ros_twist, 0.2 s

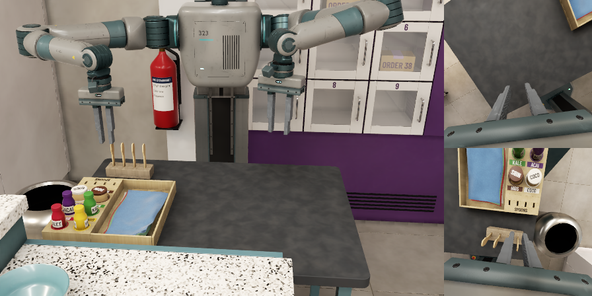R 492 -350 149, 0 0 -100, -12 -99 0, 20. L 529 185 199, 1 -1 -100, -43 -91 0, 38. Base. Camera 1843 41 731, -91 -2 -41, -2 100 -1

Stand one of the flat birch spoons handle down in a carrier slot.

right_twist: {linear: {x: -0.127, y: 0.000, z: -0.075}, angular: {x: 0.00, y: -0.02, z: -0.02}}
right_gripper: {position: 0.020}
left_twist: {linear: {x: 0.000, y: 0.000, z: 0.000}, angular: {x: 0.00, y: 0.00, z: 0.00}}
left_gripper: {position: 0.038}
cmd_vel: {linear: {x: 0.000, y: 0.000}, angular: {z: 0.00}}
